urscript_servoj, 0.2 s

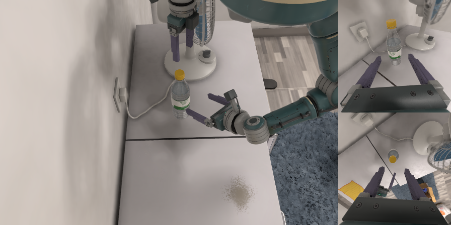R joints 81 -11 -80 74 -102 99 118, 299 88 1169, 1 0 -100, -57 -82 0, 58. L joints -30 12 20 102 88 -65 86, 249 166 1010, 57 -70 -43, -78 -63 0, 80. Torso joints 778. Camera 303 762 1813, 5 -58 -82, -100 0 -6
servoj([1.4206, -0.2007, -1.3950, 1.2838, -1.7780, 1.7242, 2.0588]) # right
rq_move(69) # right
servoj([-0.5319, 0.2069, 0.3470, 1.7730, 1.5422, -1.1290, 1.5052]) # left
rq_move(1) # left
set_torso([0.778])

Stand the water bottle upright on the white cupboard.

halt
